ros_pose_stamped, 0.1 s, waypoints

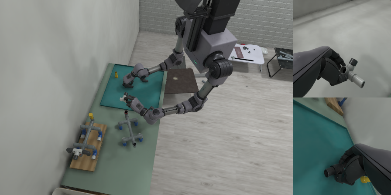R 444 -310 27, 3 -20 -98, 99 16 0, 30, tips 15 20 125, 22 68 126, 5 62 126, -11 40 66, -27 38 59. L 541 14 283, 57 -71 -40, -17 38 -91, 20, tips 15 -28 124, 22 -65 125, 5 -62 125, -12 -43 56, -28 -40 50. Base. Camera 719 775 1428, -23 -53 -82, -93 35 3
right_pose: {position: {x: 0.4439, y: -0.3104, z: 0.0274}, orientation: {x: 0.646, y: 0.756, z: -0.067, w: 0.079}}
right_gripper: {position: 0.0303}
right_thumb: {thumb_x: 0.0154, thumb_y: 0.0196, thumb_z: 0.1248}
right_index: {index_x: 0.0223, index_y: 0.0677, index_z: 0.1257}
right_middle: {middle_x: 0.0050, middle_y: 0.0622, middle_z: 0.1258}
right_ring: {ring_x: -0.0113, ring_y: 0.0404, ring_z: 0.0658}
right_little: {little_x: -0.0270, little_y: 0.0376, little_z: 0.0590}
left_pose: {position: {x: 0.5415, y: 0.0145, z: 0.2828}, orientation: {x: -0.238, y: 0.803, z: -0.505, w: 0.207}}
left_gripper: {position: 0.0203}
left_thumb: {thumb_x: 0.0149, thumb_y: -0.0285, thumb_z: 0.1243}
left_index: {index_x: 0.0221, index_y: -0.0650, index_z: 0.1253}
left_middle: {middle_x: 0.0050, middle_y: -0.0625, middle_z: 0.1250}
left_ring: {ring_x: -0.0118, ring_y: -0.0428, ring_z: 0.0560}
left_little: {little_x: -0.0277, little_y: -0.0401, little_z: 0.0505}
base: {forward: 0.0000, left: 0.0000, turn_left: 0.000}

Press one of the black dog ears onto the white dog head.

right_pose: {position: {x: 0.4440, y: -0.3103, z: 0.0351}, orientation: {x: 0.645, y: 0.757, z: -0.067, w: 0.079}}
right_gripper: {position: 0.0142}
right_thumb: {thumb_x: 0.0154, thumb_y: 0.0316, thumb_z: 0.1228}
right_index: {index_x: 0.0213, index_y: 0.0621, index_z: 0.1238}
right_middle: {middle_x: 0.0050, middle_y: 0.0595, middle_z: 0.1238}
right_ring: {ring_x: -0.0113, ring_y: 0.0404, ring_z: 0.0648}
right_little: {little_x: -0.0271, little_y: 0.0377, little_z: 0.0591}
left_pose: {position: {x: 0.5373, y: 0.0114, z: 0.2893}, orientation: {x: -0.214, y: 0.798, z: -0.510, w: 0.240}}
left_gripper: {position: 0.0058}
left_thumb: {thumb_x: 0.0175, thumb_y: -0.0478, thumb_z: 0.1183}
left_index: {index_x: 0.0211, index_y: -0.0540, index_z: 0.1222}
left_middle: {middle_x: 0.0050, middle_y: -0.0540, middle_z: 0.1214}
left_ring: {ring_x: -0.0116, ring_y: -0.0421, ring_z: 0.0559}
left_little: {little_x: -0.0275, little_y: -0.0402, little_z: 0.0504}
base: {forward: -0.0001, left: -0.0001, turn_left: 0.000}
